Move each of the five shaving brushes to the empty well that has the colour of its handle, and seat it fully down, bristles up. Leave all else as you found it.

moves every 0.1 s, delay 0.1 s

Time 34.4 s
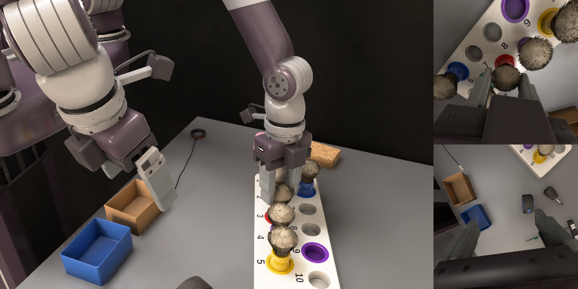C532 R477581351519595525578501437094e433471361 L532619390502600494414499450058e492513424

L500502501
hold
L498491502
L498481501
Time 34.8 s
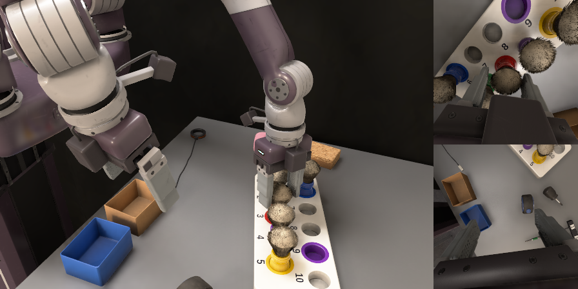C532 R477581351519595525578501437094e433471361 L532620390502600494414499450057e492513424

L498473493496500497500
Re501501499 L496471480490500494500e489472500
L494475472488499492500
L494484471490499493500
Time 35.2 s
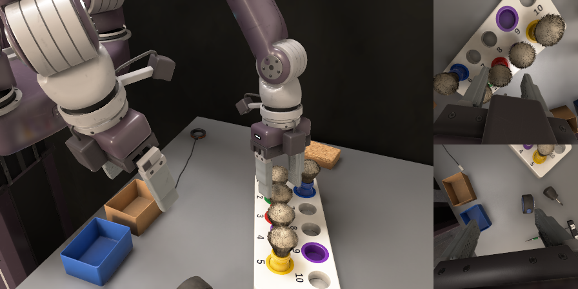C532 R477581351519595526578501437094e433471361 L531608383510598483414500449057e488502425

L495494479493500496500
hold
L500499499
hold
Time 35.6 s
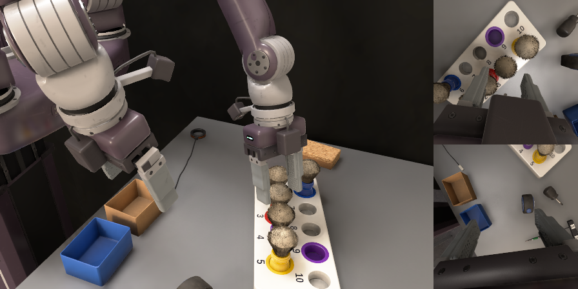C532 R477581351519595526578501437094e433471361 L530607377514597478414500450057e486502423

hold
L501511498499500499500
L503523494
L504527493
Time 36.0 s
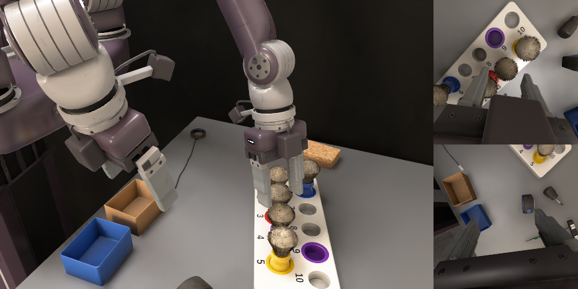C532 R477581351519595525578501437094e433471362 L530610377514596477414500449057e487503423

L504522495
L501512498
hold
hold
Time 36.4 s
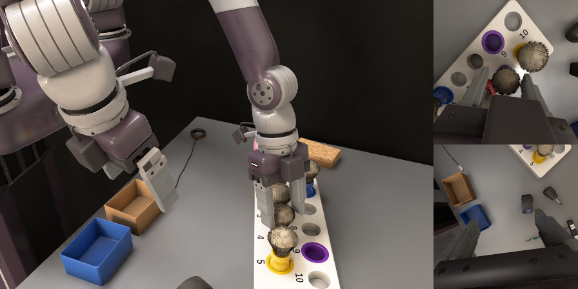C532 R477581351519595525578501437094e432471362 L532617374514596477414500449057e489511420

L499499502500500500478
hold
hold
hold
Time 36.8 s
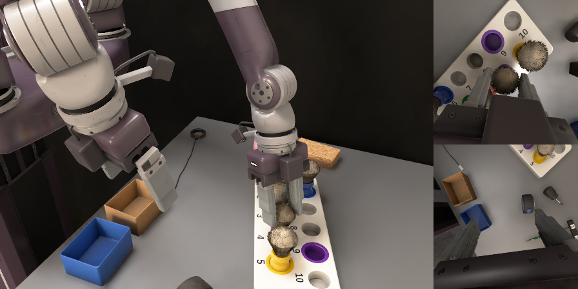C532 R477581351519595525578501437094e433471361 L532617374514596477414500449047e489511420

L500498501500500500490
L499488501
L499477501
L499468501
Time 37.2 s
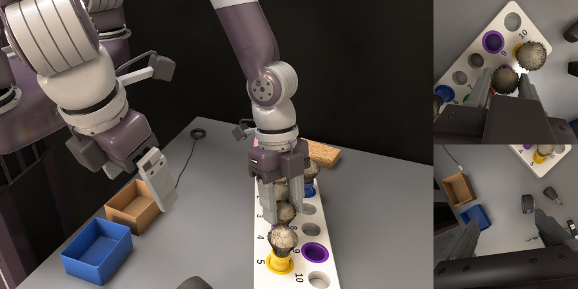C532 R477581351519595526578501437094e433471361 L532614374514596477414500449047e488510420

L499468501
L499479501
L499492501
hold
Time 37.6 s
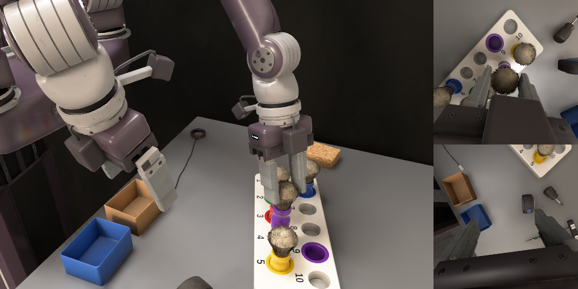C532 R477581351519595525578501437094e433471361 L532604375514596477414500449047e486502422

L500499501
L500499501
L504499499499496499500
L510499496499492499500
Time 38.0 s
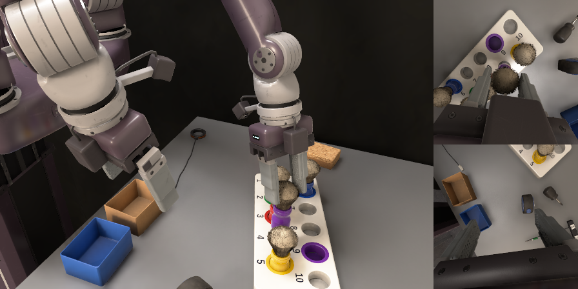C532 R477581351519595525578501437094e433471361 L532605374514596477414500449047e486502422

L517498492499486499500
L521498489500482499500
L523499488500480499500
L522499488499481499500
